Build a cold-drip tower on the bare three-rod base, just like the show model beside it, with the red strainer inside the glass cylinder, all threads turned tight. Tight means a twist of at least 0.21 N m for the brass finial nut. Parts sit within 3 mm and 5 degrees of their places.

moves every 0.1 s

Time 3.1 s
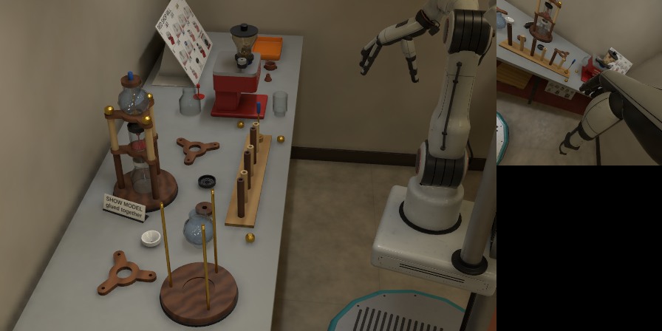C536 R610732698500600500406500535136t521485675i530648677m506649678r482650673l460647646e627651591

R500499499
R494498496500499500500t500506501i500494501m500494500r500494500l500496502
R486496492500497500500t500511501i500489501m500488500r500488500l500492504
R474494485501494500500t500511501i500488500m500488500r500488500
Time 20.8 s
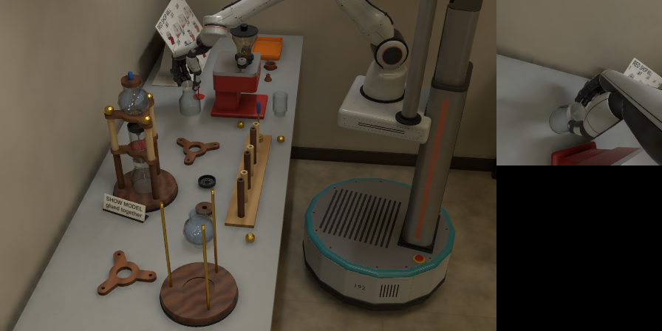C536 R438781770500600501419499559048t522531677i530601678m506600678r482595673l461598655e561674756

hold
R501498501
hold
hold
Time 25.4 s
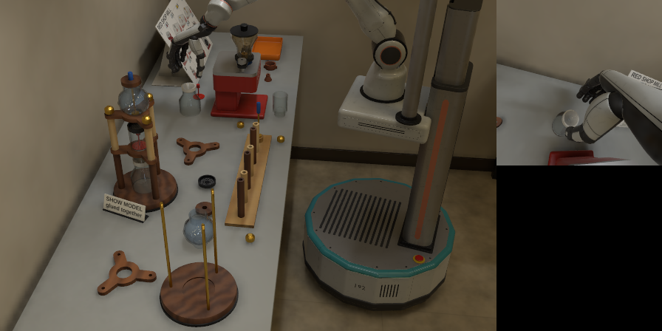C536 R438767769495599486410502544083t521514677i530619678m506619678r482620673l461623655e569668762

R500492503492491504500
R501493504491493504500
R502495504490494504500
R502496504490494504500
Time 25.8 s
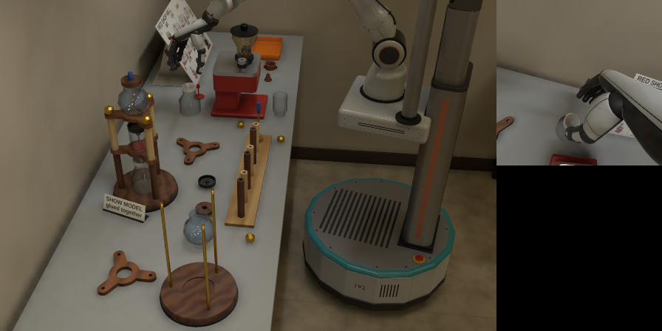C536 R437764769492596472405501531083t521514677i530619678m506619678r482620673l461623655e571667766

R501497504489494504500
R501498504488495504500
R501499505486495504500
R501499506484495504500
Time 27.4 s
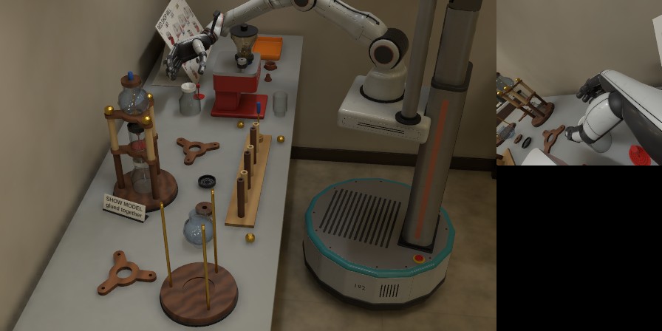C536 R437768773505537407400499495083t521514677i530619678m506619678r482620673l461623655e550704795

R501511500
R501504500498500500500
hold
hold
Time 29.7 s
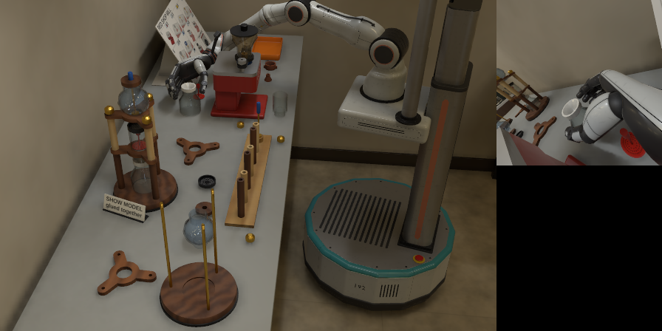C536 R437789773506534406400499493083t521514677i530619678m506619678r482620673l461623655e545719797

Rt500507500i500495500m500495500r500495500l500496500
Ri500495500m500495500r500495500l500496500
Rt500504500i500495500m500495500r500495500l500496500
Rt500503500i500495500m500495500r500495500l500496500
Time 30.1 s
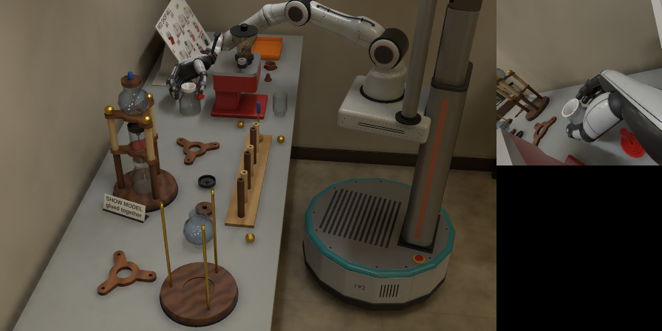C536 R437789773506534406400499493069t521522677i530612678m506612678r482613673l461617655e545719797

Rt500503500i500495500m500495500r500495500l500497500
Rt500504500i500495500m499495500r500495500l500497500
Rt500504500i500495500m499495500r500495500l500496500
Rt500504500i500495500m500495500r500500499
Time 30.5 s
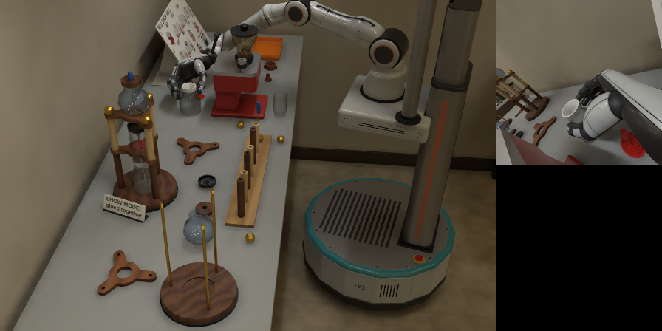C536 R437789773506534406400499493058t522526677i530605678m505606678r482608673l461612655e545719797

Rt500504500i500495500m500495500r500501500l500496500
Rt500504500i500495500m500495500l500496500
Rt500499500i500495500m500495500l500496500
Ri500495500m500495500l500496500
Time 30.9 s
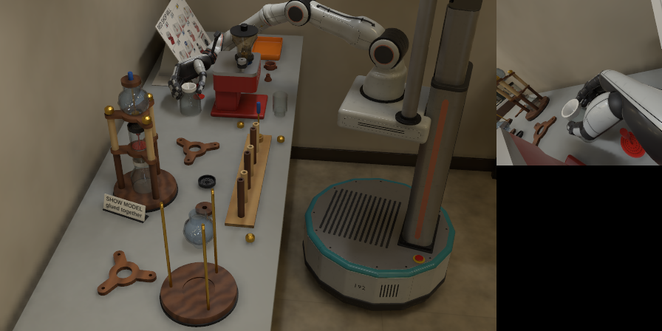C536 R437789773506534406400499493052t522527677i530599678m506600678r482609673l461607655e545719797

Ri500495500m500499500l500496500
Ri500495500l500496500
Ri500498500l500496500
Rt500508499i500497499m500496499r500499500l500491500
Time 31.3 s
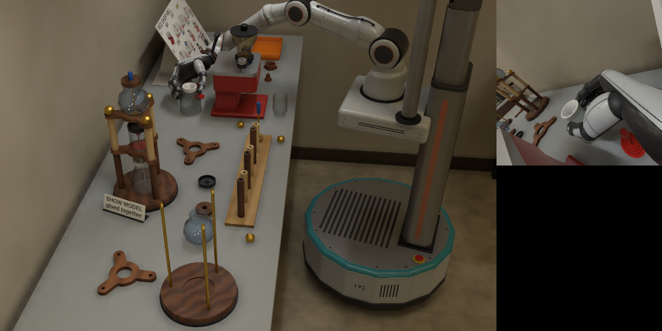C536 R437789773506534406400499493051t521526677i530596678m505599678r482609673l461601655e545719797

Rt501516497i500494498m500495498r500498500
Rt501521496i500490497m500494498r500497499
Rm500493498
Ri500490498m500492498r500497500l500499500
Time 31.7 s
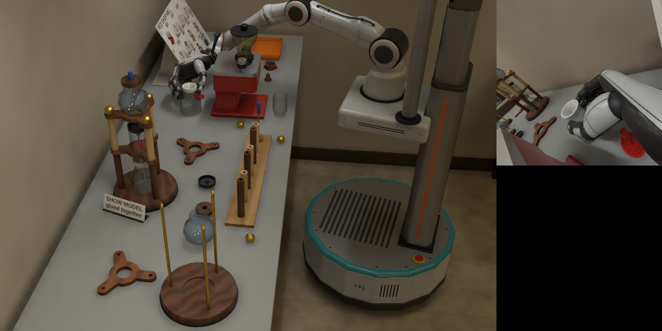C536 R437789773506534406400499493047t522529676i530595678m505599678r482607673l461594655e545719797

Rr500498500
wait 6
R501490499
R502479497
R503465491500499500500
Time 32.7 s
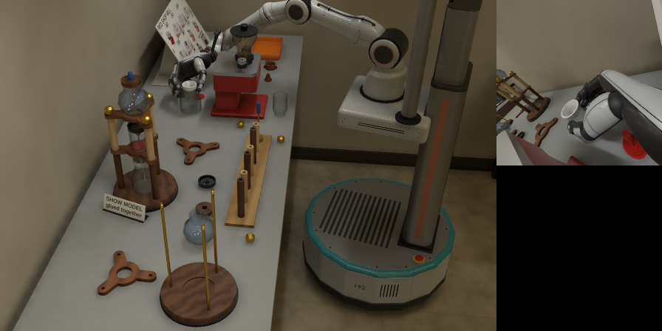C536 R437785772506534406400499493047t521529676i530595678m505598678r482606672l460594655e546716797

R505457485
R506451480501498500500
R507450477
R507451475
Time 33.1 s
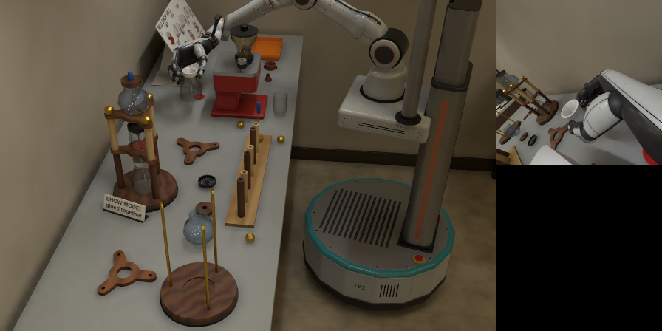C536 R440766764507535407400499492047t521529676i530595678m505598678r482606672l460594655e550699791

R508452475
R509452474
R510453473
R510454472
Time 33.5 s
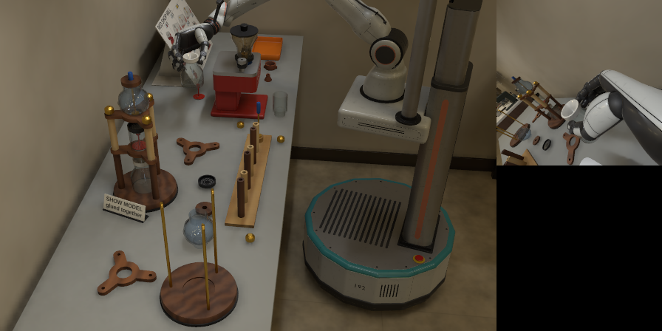C536 R444746753507535407400499492046t521529676i530595678m505598678r482606672l460594655e558683783

R511455471499499500500
R513456471
R513456470499500500500
R513455470
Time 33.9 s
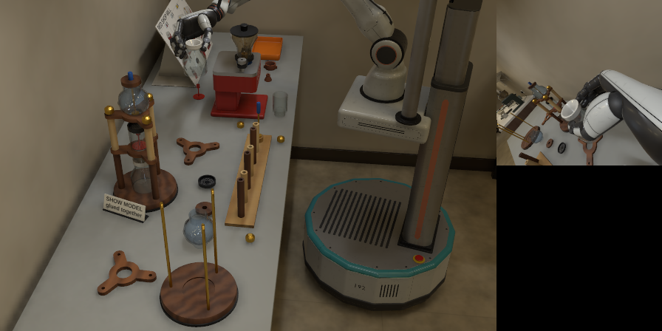C536 R448730742507534406400500492046t521529676i530595678m505598678r482606672l460594655e568671775

R514457471500500500500
R514457472
R513459474
R509468481
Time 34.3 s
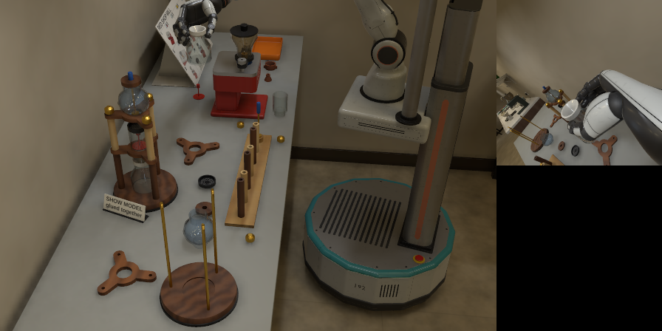C536 R454710727507534406400500493046t521529676i530595678m505598678r482606672l460594655e579662768

R506477488
R503487494
hold
hold
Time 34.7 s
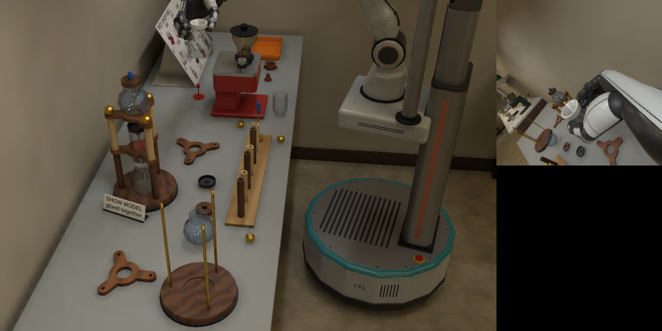C536 R456704724507534406400500492046t521529676i530595678m505598678r482606672l460594655e581661767

hold
hold
R502498501
R502498502
Rt503519497i499489497
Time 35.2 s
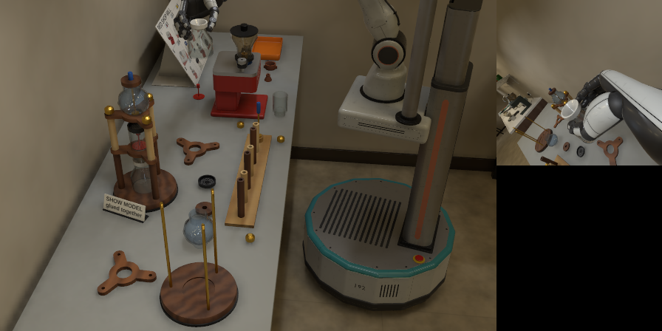C536 R456704724507534406400500492046t521529676i530595678m505598678r482606672l460594655e581661767

hold
hold
B499501500
Rt501518496r500498500 B498505500
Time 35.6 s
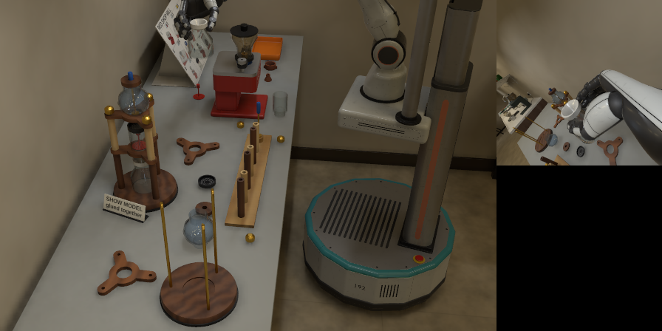C536 R456704724507534406400500492046t522529677i529595678m505598678r482606672l460594655e581661767

B495511500
B493518500
B490524500
R502499499500501500500 B488529500
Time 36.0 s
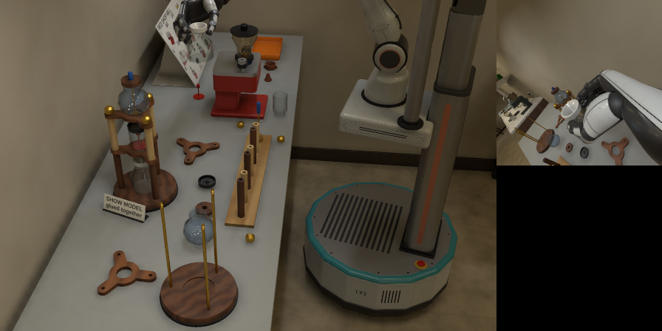C536 R456704715507534406400500492046t522529676i529595678m505597678r482605672l460594655e582661759

B485535500
B483540500
B481544501
B480549501
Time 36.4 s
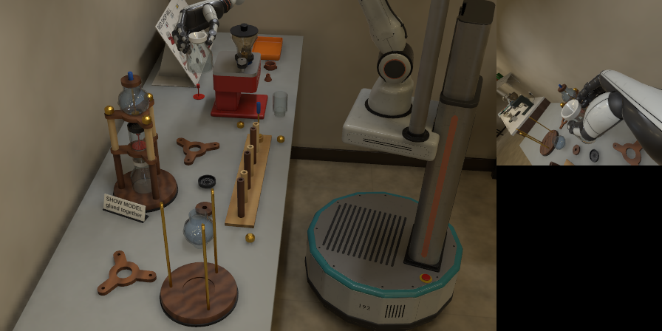C536 R457704695506534406400500493046t522529676i529595678m505597678r482605672l460594655e583660741

R501498500 B478553500
B476556500
B475560501
B474562501
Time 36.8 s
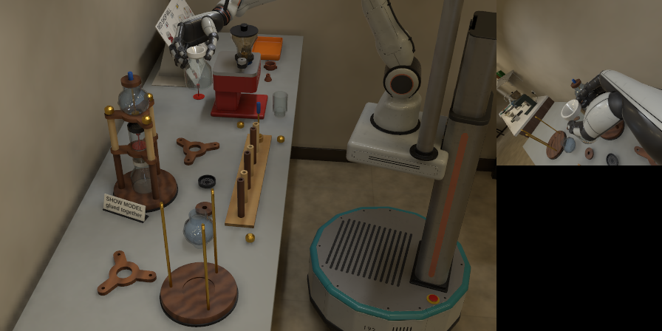C536 R458704668507534406400500493046t522529676i529595678m505597678r482605672l460594655e584660714

B473564500
B472565500
B471567500
B471568501
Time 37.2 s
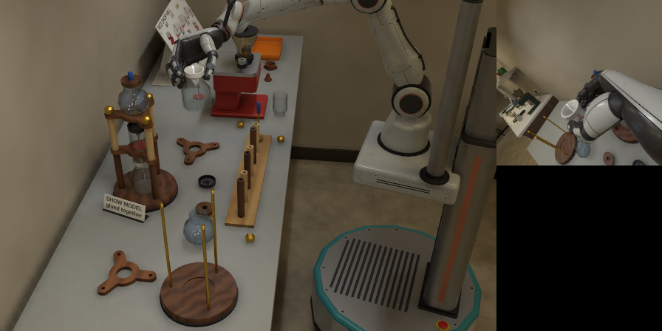C536 R459704637507534406400500493046t522529676i529595678m505597678r482605672l460594655e585660683

B472567501
B472567500
B473566500
B473565501
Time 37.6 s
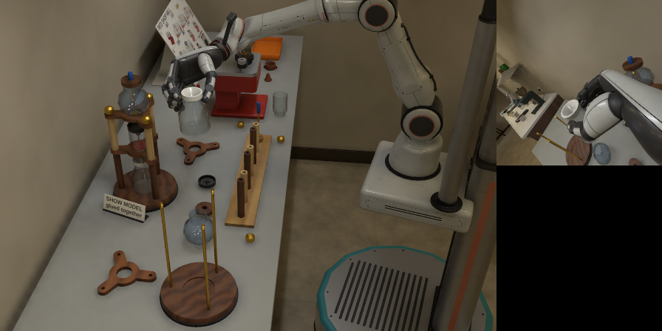C536 R460704605507534406400500493046t522529676i529595678m505597678r482605672l460594655e586660652

B474562501
B475560500
B476555500
B478551500
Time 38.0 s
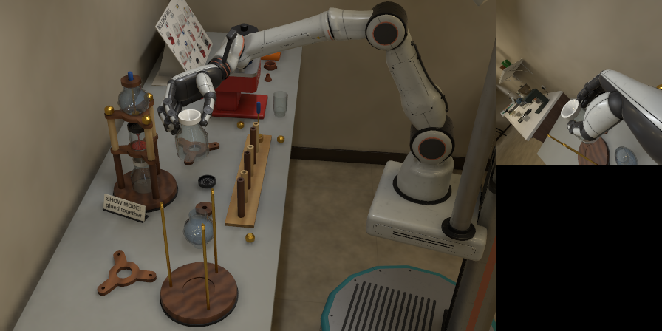C536 R462704577507534406400500493046t522529676i529595678m505597678r482605672l460594655e587660624

B480548500
B482544501
B483540501
Rt500518497r500498500 B485534500
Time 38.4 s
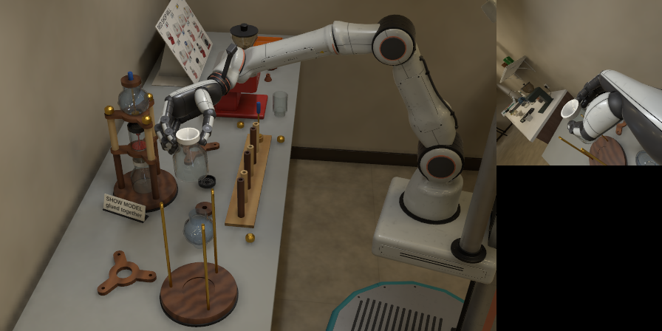C536 R462704557507534406400500492046t522529676i529595678m505597678r482605672l460594655e588660602

B488528500
B491522500
B493517500
B495511500
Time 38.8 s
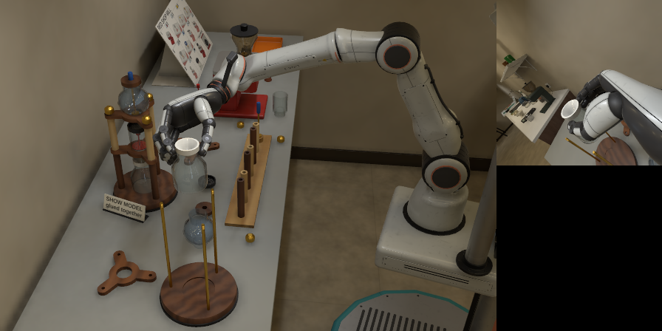C536 R463704547507534406400500492046t521529676i529595678m505597678r482604673l460594655e589660591

hold
hold
hold
hold
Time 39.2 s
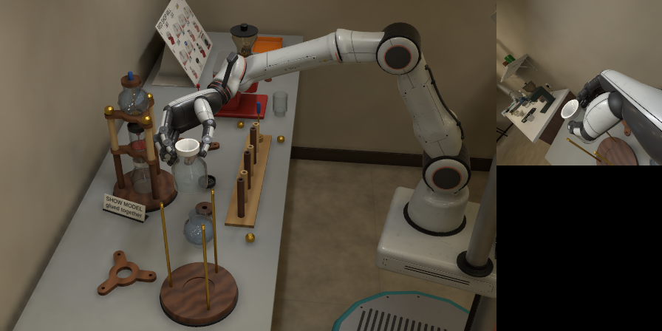C536 R463704547507534406400500492046t521529676i529595678m505597678r482604673l460594655e589660590

hold
R504498496500504500500
R506499491499508500500
R510502485499513500500
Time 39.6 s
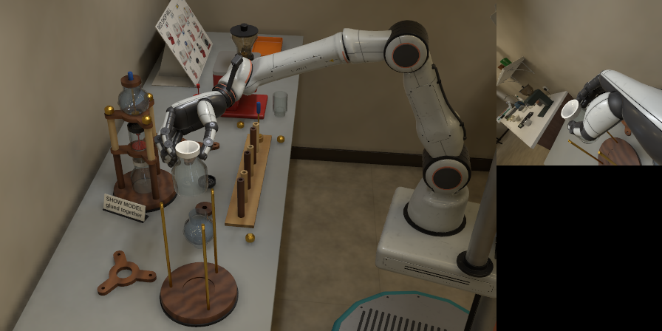C536 R464704544499533406400500501046t521529676i529595678m505597678r482604673l460594655e593658588

R511507483499517500500
R511511483500518500500
R510514485502519500500
R509516488504519499500
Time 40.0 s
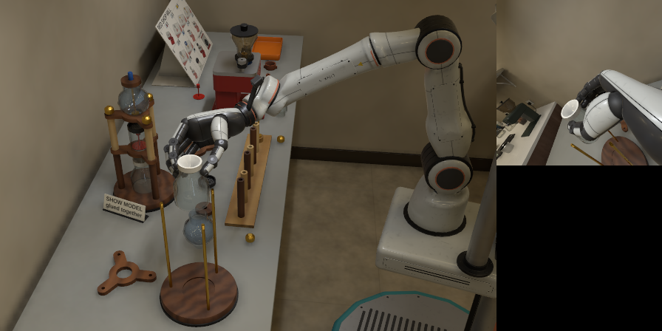C536 R466709538477533409403499524046t521529676i529595678m505597678r482604673l460594655e608653583

R508515491505517498500
R505514495505513498500
R504515498503508498500
R502524500
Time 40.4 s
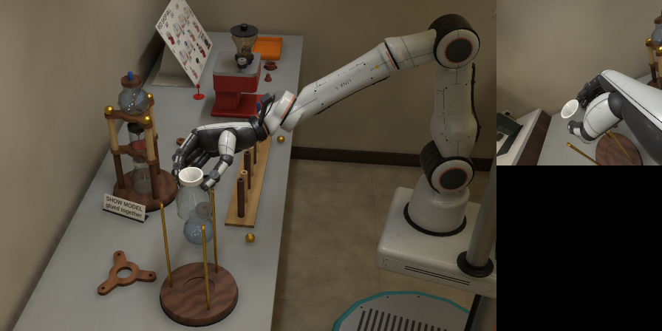C536 R467717536460539417410500544046t521529676i529595678m505597678r482604673l461594655e616651580

R501534500501501499500
R501543500t502519497r500497499
R502547500
R501549501
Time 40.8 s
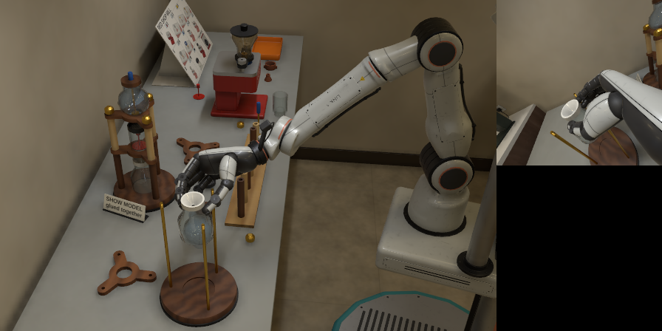C536 R467734536460540418410500544046t521529677i529595678m505597678r482603672l460594655e607653580

R501549501
R501548501
R502549501
R502549501
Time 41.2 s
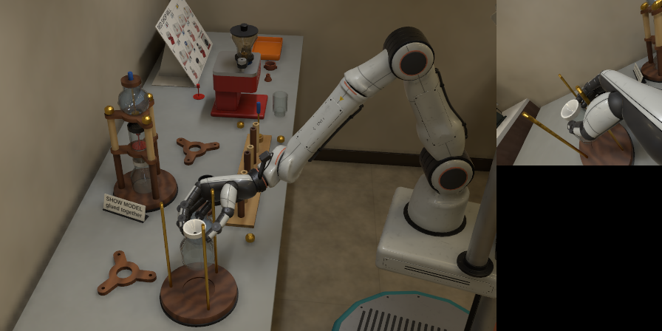C536 R467758536460540418410499544046t521529677i529595678m505597678r482603672l460594655e592658579

R501547501
R501541501
R502535501
R502527501
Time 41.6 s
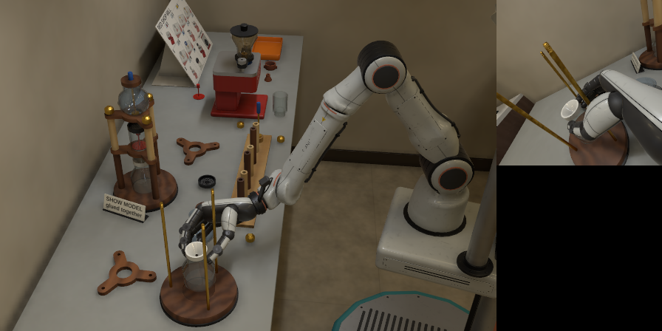C536 R466776536460540418410500544046t521529677i529595678m505597678r482603672l460594655e578667579

R502520501
R501510500
hold
hold
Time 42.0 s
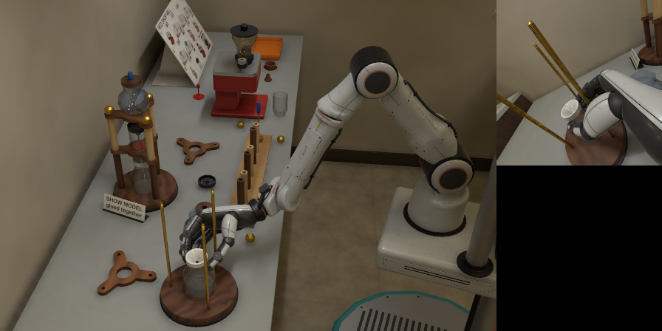C536 R466780536459540418410500544046t521529677i529595678m505597678r482603672l460594655e573670578

R502498501
hold
R501499501497500501500
R500501500495500502500
R501503501
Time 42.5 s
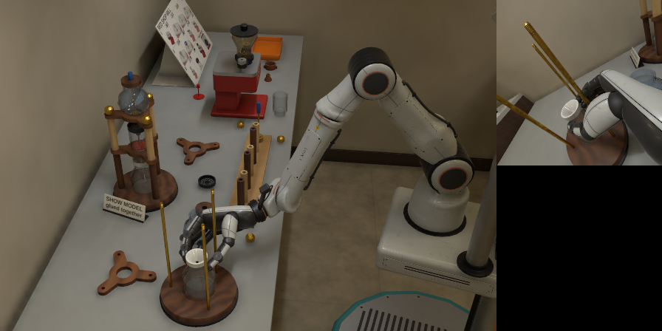C536 R466781536459537417410500544046t521529677i529595678m505597678r482603672l460594655e572671579

R501504501
R501504501
R501504500
R502503500
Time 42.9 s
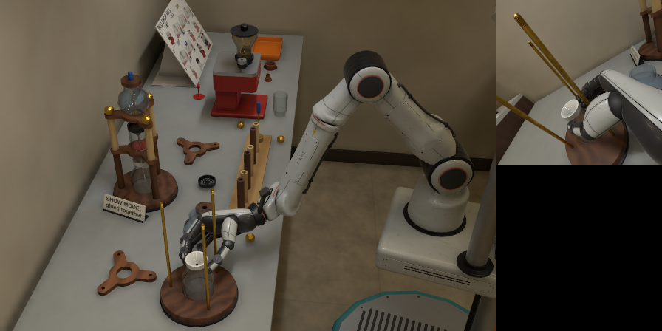C536 R466783536459536416410500544046t522529677i529595678m505597678r482603672l460594655e569673579

R502503501
R501498501
Rt500519496i500490497r500499500
hold
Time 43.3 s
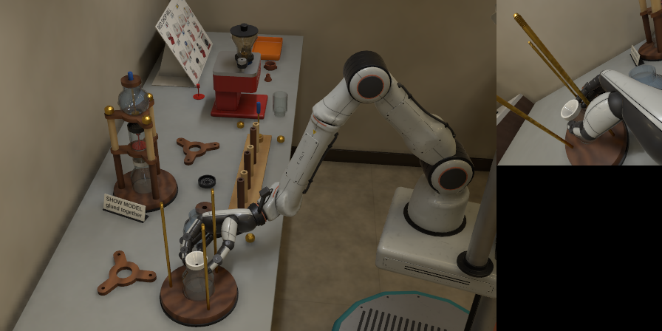C536 R466783536459536416410500544046t522529677i529595678m505597678r482603672l460594655e569673579

hold
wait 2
R502498500t500509498i500495499m500497499
Rt501500500i500500501m500499500r500499500
Rt500499500i500501500m500501500r500501500l500501500
